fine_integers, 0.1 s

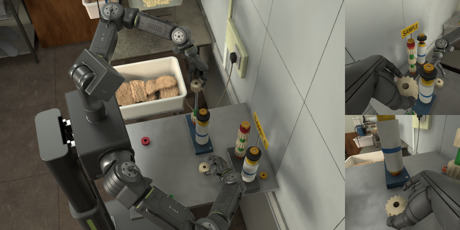R 419 -87 48, -55 46 -69, 64 77 0, 39, tips 13 3 104, 13 74 106, 6 37 62, -8 34 55, -18 33 50. L 463 156 293, -33 -42 -85, -78 63 0, 26, tips 13 -12 104, 12 -63 105, 6 -38 53, -8 -36 47, -18 -35 42. Base. Camera 91 -784 1476, 16 57 -81, 95 -32 -4
41903,-8676,4829,-8073,-22206,-3401,3943,1251,345,10446,1282,7426,10561,563,3669,6183,-822,3410,5529,-1829,3254,4991,46261,15612,29340,11316,-23589,3314,2563,1261,-1205,10447,1205,-6296,10499,550,-3760,5286,-802,-3552,4727,-1836,-3486,4244,0,0,0

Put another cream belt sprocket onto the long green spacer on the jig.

41925,-8690,4821,-8074,-22204,-3396,3920,1247,357,10448,1280,7407,10562,564,3670,6194,-832,3412,5449,-1791,3261,4921,46359,15518,28304,11745,-23400,3432,1009,1360,-2782,10144,1373,-4769,10187,551,-3762,5278,-808,-3563,4719,-1811,-3490,4233,3,-3,0
